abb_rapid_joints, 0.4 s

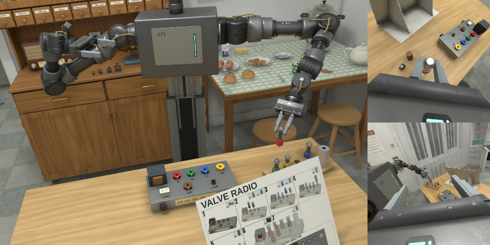R joints 21 58 35 141 -55 40 -72, 335 -255 523, 22 97 -7, 97 -22 -2, 110. L joints 84 94 -112 127 -16 -7 -106, 433 404 193, 63 -44 -65, -58 -82 0, 25. Torso joints 801. Base. Camera 1503 130 912, -85 -8 -53, -5 100 -7
T_ROB_R: MoveAbsJ [20.8,57.7,35.2,141.1,-54.9,39.9,-71.8], vmax, fine, tool0;
T_ROB_R: g_MoveTo 110.0;
T_ROB_L: MoveAbsJ [83.5,93.7,-112.3,127.0,-16.2,-6.6,-106.2], vmax, fine, tool0;
T_ROB_L: g_MoveTo 25.3;
Set_torso [801.0];
Set_base [0.0,0.0,0.0];

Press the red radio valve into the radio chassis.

T_ROB_R: MoveAbsJ [20.8,57.7,35.3,141.1,-54.9,39.9,-71.7], vmax, fine, tool0;
T_ROB_L: MoveAbsJ [82.0,79.0,-108.9,127.5,-18.5,-7.5,-106.0], vmax, fine, tool0;
T_ROB_L: g_MoveTo 14.8;
